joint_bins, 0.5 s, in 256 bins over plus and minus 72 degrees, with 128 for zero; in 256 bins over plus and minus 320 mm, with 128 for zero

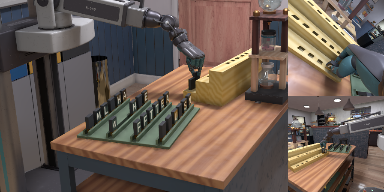R joints -7 78 55 -16 -43 25, 684 53 92, 1 0 -100, 98 -19 1, 0, tips 15 38 122, 16 60 122, 7 32 70, -8 28 65, -17 31 57. Torso joints 700. Camera 1322 -1745 664, -42 85 -33, 90 42 -5

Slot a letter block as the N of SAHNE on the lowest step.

128 126 129 127 130 129 0 128 128 128 128 128 128 128 128 128 128 128 128 128 128 128 128
